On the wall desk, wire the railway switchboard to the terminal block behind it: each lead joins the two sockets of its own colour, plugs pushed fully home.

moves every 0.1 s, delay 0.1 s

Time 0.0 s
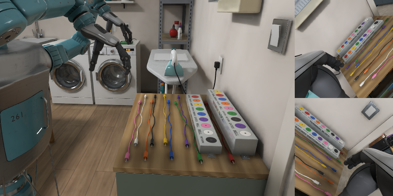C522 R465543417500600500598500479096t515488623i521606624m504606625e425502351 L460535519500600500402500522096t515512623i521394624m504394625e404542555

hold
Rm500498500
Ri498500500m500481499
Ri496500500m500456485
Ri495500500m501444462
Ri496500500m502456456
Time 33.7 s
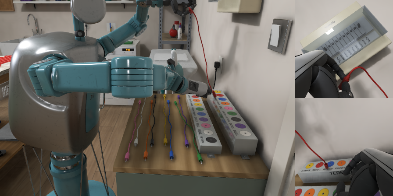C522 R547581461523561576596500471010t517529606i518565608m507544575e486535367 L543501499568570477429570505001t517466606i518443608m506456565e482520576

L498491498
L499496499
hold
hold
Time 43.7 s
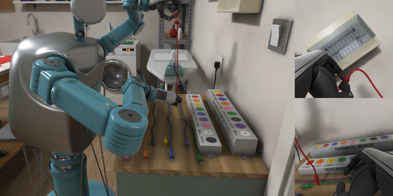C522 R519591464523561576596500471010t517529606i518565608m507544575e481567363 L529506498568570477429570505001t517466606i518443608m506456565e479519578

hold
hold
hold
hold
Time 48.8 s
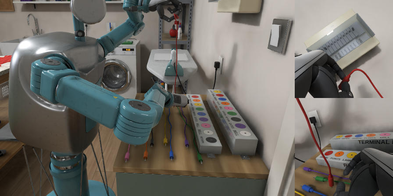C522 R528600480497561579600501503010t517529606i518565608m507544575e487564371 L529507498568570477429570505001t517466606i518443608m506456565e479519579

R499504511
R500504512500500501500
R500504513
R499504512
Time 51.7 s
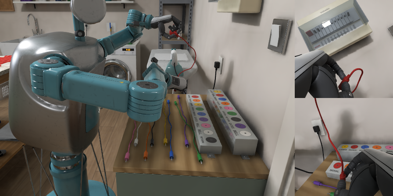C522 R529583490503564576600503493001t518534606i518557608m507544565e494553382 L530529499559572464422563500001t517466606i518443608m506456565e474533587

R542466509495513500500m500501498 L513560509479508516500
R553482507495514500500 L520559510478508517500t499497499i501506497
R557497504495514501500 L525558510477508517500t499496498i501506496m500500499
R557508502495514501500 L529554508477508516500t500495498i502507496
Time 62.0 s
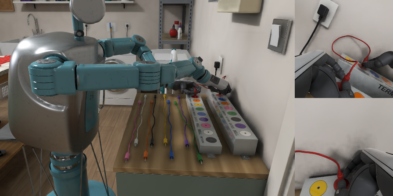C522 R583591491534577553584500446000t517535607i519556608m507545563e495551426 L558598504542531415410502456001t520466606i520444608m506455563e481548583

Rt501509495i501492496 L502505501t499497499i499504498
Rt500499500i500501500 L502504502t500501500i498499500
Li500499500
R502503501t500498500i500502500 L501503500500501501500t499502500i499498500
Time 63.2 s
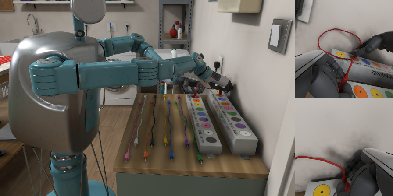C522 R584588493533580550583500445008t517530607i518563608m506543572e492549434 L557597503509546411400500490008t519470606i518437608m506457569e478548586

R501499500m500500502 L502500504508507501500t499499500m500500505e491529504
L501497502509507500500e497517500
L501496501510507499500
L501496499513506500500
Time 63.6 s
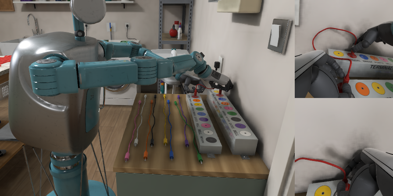C522 R584587493534580550583500444007t517531607i518563608m506543574e492548435 L557597505500556417400500499007t518469606i518437608m506457574e476556587

Ri500501500 L500496498515503500500
L500496499517501500500
L500497500516497500500
L501496499515492500500
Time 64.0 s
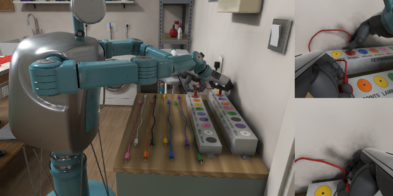C522 R584587493534580550583500444007t517531607i518563608m506543574e492548435 L557596505498575434400499502007t518469606i518437608m506457574e479550585

L500497499512488501500
L501497500508486501500
Ri500502500 L501497500504489500500
Le502496498
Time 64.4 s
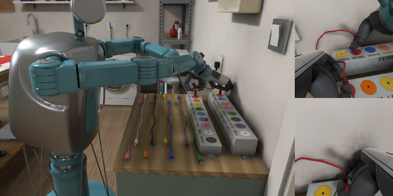C522 R584587493534580550583500444007t517531607i518563608m506543574e492548435 L557595506508583444401499486007t518469606i518437608m506457574e481548584

hold
hold
hold
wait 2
L501501500
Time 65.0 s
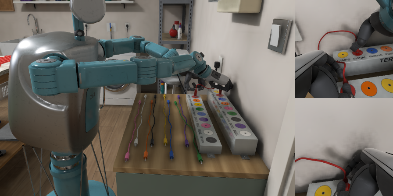C522 R584587493534580550583500444007t517531607i518563608m506543574e492548435 L558595506509583445401500484007t518469606i518437608m506457574e481547583

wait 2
R501499497 L499499499
R500497496 L498497499
L499496499
hold
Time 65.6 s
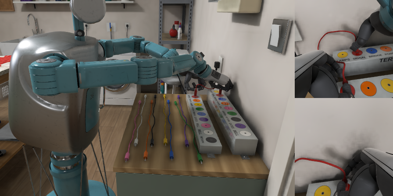C522 R584586493534580550583500444007t517531607i518564608m506543574e493548433 L557594505509583445401500484007t518469606i518437608m506457574e481547583

hold
Ri500500501
Rt500503499i500498500 Lt500497500i500503500
Rt500505499i500495500 Lt500495500i500505500
R500500500i500495500 L501500501i500505500
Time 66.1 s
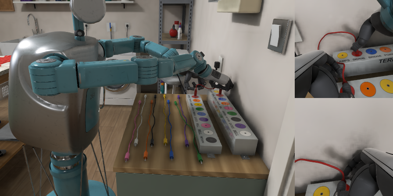C522 R584586492533580550583500444006t517532606i518563608m506543574e493548433 L557594505509583445401500484006t518468606i518438608m506457574e481546583

Rt501498500i501495500 Li500504500
Rt501503498i501496497m500500499
Rt502512493i503488492m500500497 Lt500499500
Rt503521488i504482488
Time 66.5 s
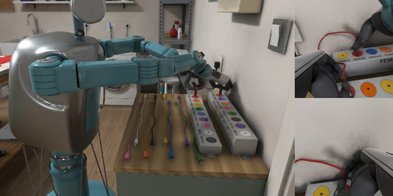C522 R584586492533580550583500445001t518534606i519557607m506543574e493548433 L557594505509583445401500484000t518465606i518442608m506457574e481546583

R499502499t502517490i502486491m500500497 L499501498t501499498i501504497m500500499
R499503498t501512494i500491495m500500497 L499501496t501495496i502508495m500500497
R499505498t501510496i501492497m500500497 L499500496t501490494i502511493
R500507498t501508497i501493498m500500497 L500500498t500493497i501508497m500500497
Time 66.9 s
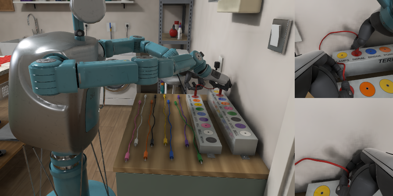C522 R584586493533580550584500445000t518541603i521552604m506543570e493548432 L557594505509583445401500484000t518464605i519445606m506457572e481547583

R500508498t500506498i500495499m500500497 L500502499m500500497
R500508497t500504499i500497500m500500497 L501504499t500494497i501506498m500500497
R500509497t500503499i500498500m500500497 L500507500m500500497
R501510496t500502500i500499501m500500497 L500508500t500496498i501504498m500500497
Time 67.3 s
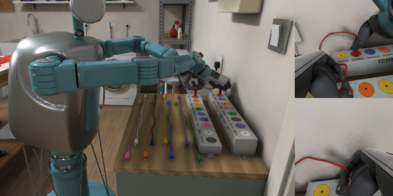C522 R583587493534580550584499445000t518541604i520551605m506543566e493548432 L557594504509583444401500484000t518464606i519446607m506457569e481547583

R501512496t500501500i500500501m500501498 L500509500t500497499i500503499m500500497
R501513496t500500501i500501502m500501500 L499509500t500498499m500500497
R501515497m500501502 L499510500t499498500i500503500m500499498
R501516497t499499501i499502502m500500504 L500511500i500502500m500499500
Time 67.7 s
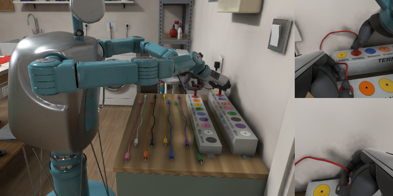C522 R583587493534579550584499445000t519541605i520551605m506544564e493548431 L556595505510582444401501484000t519464605i519446607m506457565e481547583

R501518497m500500504 L500512500
R501519496m500499504 L500514500
R501519496i499502503 L500515500i500503500
Rm500500503 L500516499t499496500m500500499
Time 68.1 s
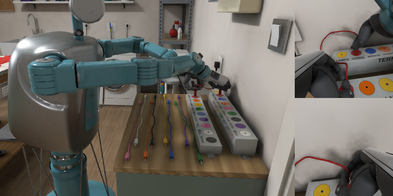C522 R583587493534579550584498446000t518539605i520551604m506544569e493548432 L556595505510582444401501484000t520464605i519446606m506456565e481548583

L500518499t499495499i501505499
L500519499m500499498
Rm500500501
Rm500500501 Lt498493499i501506499
Lt498493498i501507498m500500499
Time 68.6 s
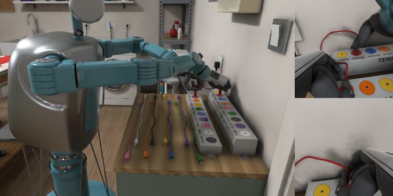C522 R583587493534579550584498446000t518539605i520551604m506544571e493549432 L556595505511582444401502484000t520464604i520446606m506455564e481548583

Rm500500501 L499519499t498492498
hold
L500518499
hold
R502519495 L501518499
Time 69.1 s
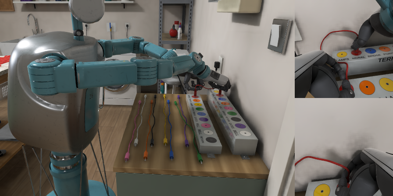C522 R583587493534579550584498446000t518539605i520551604m506543572e493549432 L556595505511582444401501484000t521464604i520446606m506455563e481548583

R503519495 L502518499
Ri499503504
L502519500
hold
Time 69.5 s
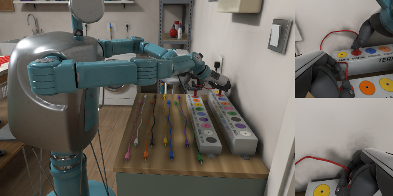C522 R583587493534579550584498446000t518539605i520551604m506543572e493549432 L557595505511582444401502484000t521464604i520446606m506455563e481548583

R503519495
L500518499
hold
hold
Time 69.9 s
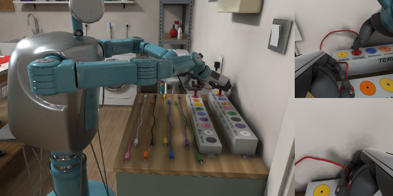C522 R583587493534579550584498446000t518539605i520550604m506543572e493549433 L557595505511582444401502484000t521464604i520446606m506455563e481548583

R502511496 L500511499t498494499i500506499
R501504497t499498501i498506504m500500501 L500505500t499498500i500502500
R502503497t499495502i498509504 L501504499t500501500i500499500
R502504497t499493501i498512503m500500502 L500504499t500502499
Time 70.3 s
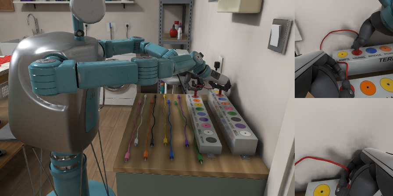C522 R583587493533580550584499445000t518538606i520552605m506543573e493548432 L557595505509583444401500484000t520464605i519446606m506455563e481548583

R500508498t500493501i499511502 L500503499501500500500t500503500i500497500
R500510499t499495500i499505500 L500502499502500500500t500503500i500497500
R500507499t500497500 L500498499503500501500t501504501i500495501
Rt500499500 L500495498503500501500t500503500
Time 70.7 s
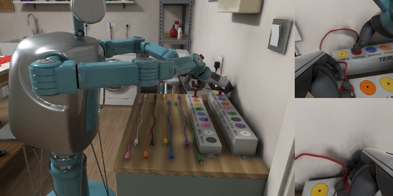C522 R584589492533580550583500445008t518530607i518563608m506543574e493549432 L557595505509584446401500483003t520467604i520443606m506455563e481548583

Rt500501500 L500496499t499501501i499496501m500501504
R500502500 Lt498500501i499497501m500502507
Lt498500502m500501508
Li499498501m500500506
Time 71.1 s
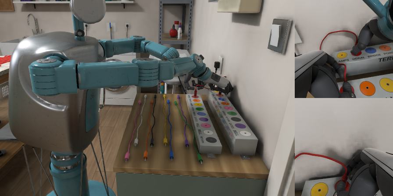C522 R584590492533580550583500445008t518531607i518563608m506543574e493549431 L557594505509585448401500483006t519469605i519438607m506457569e482546583

Lt499500501m500500505
hold
R500502500
hold
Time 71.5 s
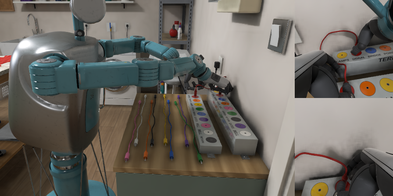C522 R584590492533580550583500445008t518531607i518563608m506543574e493549431 L557594505509585448401500483006t518469606i518437608m506457573e482547583

hold
hold
R499503499t500505500i501495500 L501501498t499495500i500505500
R498504499 L501501496
Ri501495500 Li500505500
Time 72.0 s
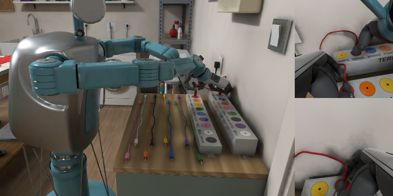C522 R583591492533580550583500445005t518533607i518561608m506543574e493549431 L557594504509585448401500483003t518467606i518439608m506457574e482547582

Rt500497500i500495500 Lt500498500i500503500
Rt500501498i500496498
Rt501512493i502488493m500500497 Lt500499500i500501500
R500501501t502522487i504483487 Lt501500498i501503498
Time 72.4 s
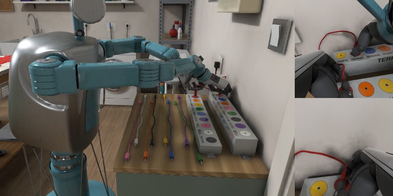C522 R583591491533580550583500445003t518533606i518557608m506543574e494550430 L557594504509585448401500483000t517464606i518443608m506457574e483547582

R500501502t503523485i505481485m500500497 L500501500t501496497i502507496m500500497
Rt503524484i505478484m500500497 L500503501t501492495i502510494
R500503502t503524484m500500497 L500504501t501494497i501507497m500500497
R500504502m500500497 L500506501m500500497
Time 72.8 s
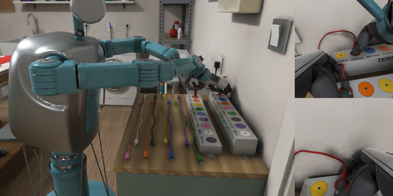C522 R583591492533580550583500445001t518535606i519557608m507544570e493550431 L557594504509585448401500483000t518463605i519445607m507457571e483547582

R500506502m500500497 L500508501m500500497
Lt500495498i501506498m500500497
Rm500500497 Lm500500497
Lt499498500i500502500m500500497
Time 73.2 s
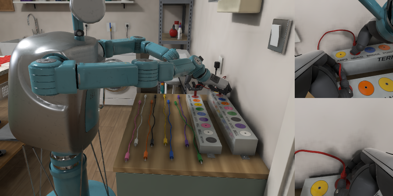C522 R583591492534580550583500445001t518535606i519558608m507544567e493550431 L557595504509585448401500483000t519461604i520448606m507457568e482547582

Ri505477482m500500497 Lt499499501i500501500m500500497
Lt499500501i499500501m500499498
Lt499501502m500499500
R500505501t502523485m500501499 Lt499502502i499500501m500499502
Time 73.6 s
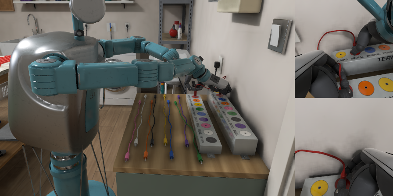C522 R583591492533580550583500445000t519535606i519558609m507544564e493550431 L557595504509585448401500483000t519462604i519447606m507456564e482547582

R500506501 L500506500i500499501m500500504
R500507501 L500507500m500500504
R500508501 L501505500m500500504
R499509501 L501506500m500500503
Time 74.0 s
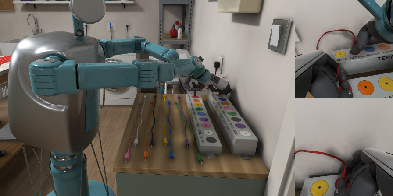C522 R583592492534580550583500445001t519535606i519558608m507545563e493550431 L557596504509585448401500483000t518463606i519447606m507456569e483548582

R499510501 L501507500
R499510501 L501508500m500500502e501499500
R499511500 L501507501
hold
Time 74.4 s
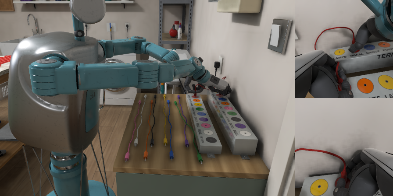C522 R583592492534580550583499445000t521536606i519558608m507545563e493551431 L557598503509585448401500483000t518464606i519446607m507456571e483548581

L500502501
R499507501
Lm500500501
Rt500520487i505478483
R499505500t499510495i502489494 Lt499500500i499499501
R499503500t500499500i500499500 L500501500t499503500i499495500m500500502
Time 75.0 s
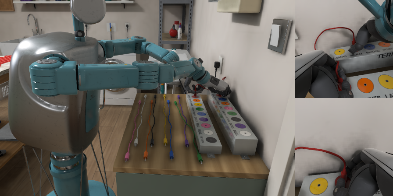C522 R583593492534580550583499445001t521536606i519558608m507545563e494551431 L557598503509585448401500483000t518464606i519446607m507456571e483548582

R500502500500500501500i500501500 Lt500505502i499492501
Rt500498500i499502500 Lt500505500i499492500
R500498500t500497501i500503500 L500497503t500503500m499500502
R500492500t500496500i500504500 L499492506
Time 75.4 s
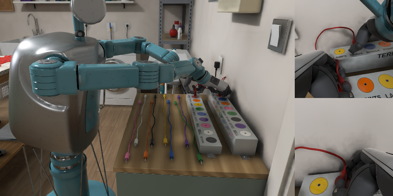C522 R583594492533580550584500445003t521534606i519559609m507545563e494551431 L557598504509585448401500483005t518468607i518439608m507456573e483548582

R500487500 L499492506
R500487500t499499500i500503500m500499504 L500496503
R500491500t498500500i499501499m500500506
Rt497501500m500500506
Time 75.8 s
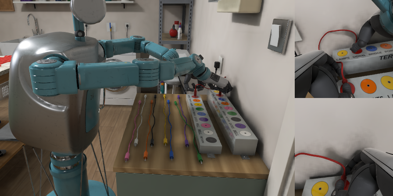C522 R583589492533580550583500445008t521530606i519563609m507544564e494549430 L557596506509585448401500483007t518469607i518437608m506456575e482547583

Rt498500500m500500506
Rm500499505
Rt499501500i500499500m500499505 Lt500499500i500501500
R500500499t499505500i500495500 Lt500495500i501505500
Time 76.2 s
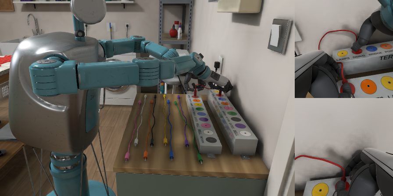C522 R583588492533580550583500445008t518531606i518563608m507544572e494548430 L557596505509585448401500483008t518469607i518437608m506456575e482547583

Ri501495500 L499500501
R500500499i501495500 Li501505500
Ri500495500 Li500505500
Rt500501500i500499500 Lt500503500i500505500
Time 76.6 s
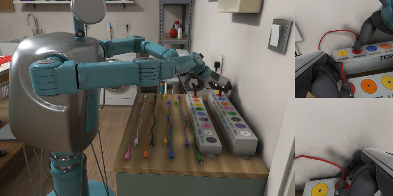C522 R583588492533580550583500445001t517535606i518559608m507543574e494548430 L556595506509585448401500483001t518465607i519441608m506456575e481547583

Rt501503497i501494496m500501499 Lt500500498i500503498m500500499
Rt502513492i503486491m500500497 L500501499t500498498m500500498
R501501500t503521485i505479484 L500502498t500495498i500503498
R501502501t503522485m500500497 L500503498m500500498
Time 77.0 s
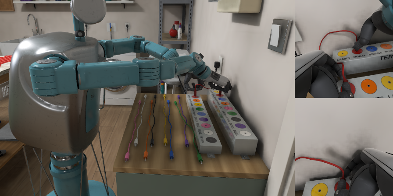C522 R583588492533580550583500445001t518535606i519557608m507543573e494548430 L557595506509585448401500483001t518466606i519443608m506456573e482547583

R501503501t503524484i505477484m500500497 L500504498t500495498i501505498m500500497
Rm500500497
R501504500m500500497 L500504500t500494497i501506497
Rt503524483i505478483m500500497 Lm500500499
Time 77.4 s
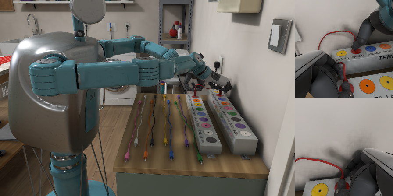C522 R583588492533580550583500445000t518535607i519557608m507543570e494548430 L556596505509585448401500483001t518466606i519443608m506456571e482547583

Lt500493497i501507497
Rm500500497 Lt500492497
L501504500i501508496m500500499
R501505501m500500497 L501505501t501491496
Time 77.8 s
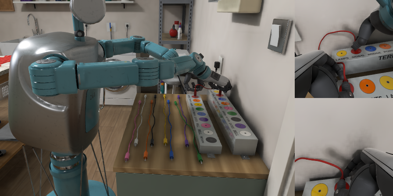C522 R583588492533580550584500445001t518535607i519557608m507543566e494548430 L556596505509585448401500483001t518466606i518443608m506456570e482547583

R501506501 L501506501i502509495
R501508501 L501508501
R501509501m500501499 L501509501t500489495i502510495m500500499
R501511501 L501510501
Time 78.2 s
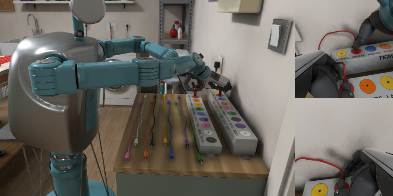C522 R583588492534580550583500445001t519535607i519557608m507543564e494549430 L556596505509585448401500484001t519466606i519443607m506456569e482547583

R501513501 L501511500
R501514501 L501511499t501488494i502511494
R501514501
Lt502487494i502512493m500500499
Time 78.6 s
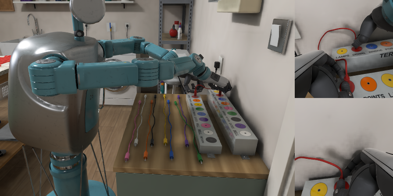C522 R583589491534580550583499445001t520534607i519556607m507544563e494549430 L557598506509585448401500483000t517465606i520443608m506456568e482548583

hold
Lt502486493i501514492
hold
hold
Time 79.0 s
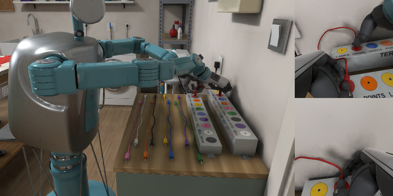C522 R583589491534580550583499445001t520534607i519556607m507544563e494549430 L556599506509585448401500483000t517465606i519443608m506456567e482548583

R501508501t501517490i503485491 L500502498t502490495i501510495
R501503501t500504498i501496498 L500501499t501498499i500503499
R500502501t500499500i500501500 Lt500501500i499499500
Rt500498500 L500500498t500502500i500498500
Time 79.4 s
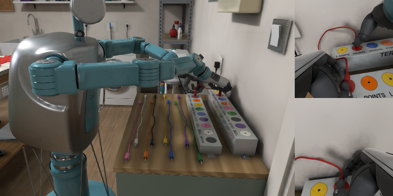C522 R583589491533580550583500445002t520534607i519556607m507544563e494549429 L556599506509585448401500483000t517465606i519443608m506456567e482548583

Rt500497500i500502500 L501497497t500503501i500497500
R501502500t500497500i499503500 L501493497t500504500i500497500
Rt500496500i499504500 L501492497t500504500i500497500
Rt499499500i499504500m500500502 L501493497i499497500
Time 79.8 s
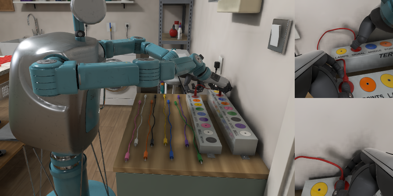C522 R583589491533580550583500445006t520531606i519559607m507544563e494549430 L557597505509585448401500483005t517468606i519440608m506456567e482547582

Rm500499505 L501495498t501500500i499497500m500500503
Ri500502501m500500506 L501498499m500500505
Rt499501500m500500506 Lm500500506
Rm499500506
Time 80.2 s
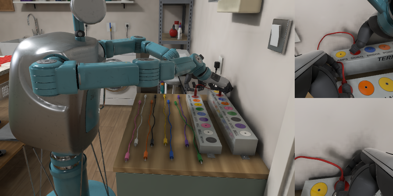C522 R583589491533580550583500445008t519530607i518562607m507544568e494549430 L557595504509585448401500483007t517469606i518437608m506456571e483547582

Lt500497500i500503500m500500503
Rm500500503 Lt500495500i500505500
Rt499500500m500500502
Li500505500
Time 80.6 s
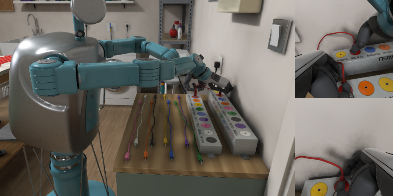C522 R583589491533580550583500445008t518531607i518563608m506544573e494549430 L557595504509585448401500483002t518466606i518440608m506456574e483547582

Lt500503500i501505500
Li500501500
Lt501493496i502509495m500500498
Lt502482490i503516489m500500497
